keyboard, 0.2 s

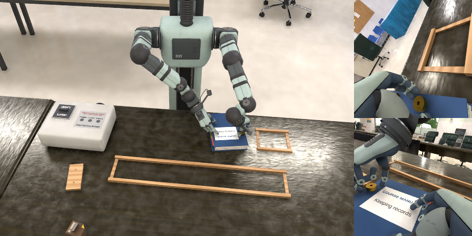R 183 1126 1064, 65 76 2, 6 -2 -100, 34, tips 17 8 105, 15 73 106, 5 37 61, -8 34 54. L 304 1120 1028, 0 100 -1, -61 0 -79, 35, tips 13 -16 104, 20 -63 105, 6 -63 105, -8 -34 53. Base. Camera 1170, 0 71 71, 100 0 0

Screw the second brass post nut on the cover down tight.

R> z4 L> f1 w1
